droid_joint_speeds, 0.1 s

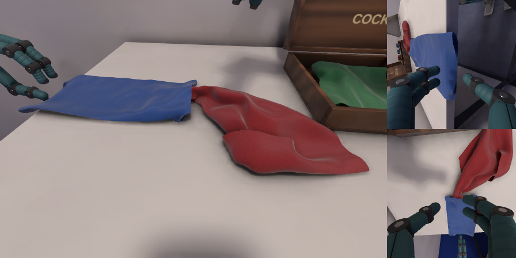R joints 111 44 -91 84 113 -71 -118, 505 -32 160, 1 17 -98, -100 4 -1, 37, tips 0 -28 145, 12 26 146, -12 27 146. L joints 58 68 -65 58 145 -80 -108, 484 330 13, -5 -79 -60, 4 60 -80, 38, tips 0 28 145, 12 -27 147, -12 -27 147. Torso joints 481. Base. Head 6 41. Camera 192 8 183, 75 8 -66, 10 -99 0

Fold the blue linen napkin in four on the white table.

[-0.01, -0.01, 0.00, -0.03, 0.00, 0.00, -0.02, 0.71, 0.000, 0.000, 0.000, 0.000, 0.000, 0.000, 0.000, 0.000, 0.000, -0.12, -0.02, 0.14, 0.02, -0.01, 0.06, 0.08, 0.70, 0.000, 0.000, 0.000, 0.000, 0.000, 0.000, 0.000, 0.000, 0.000, 0.001, 0.000, 0.000, 0.00, 0.00, 0.00]
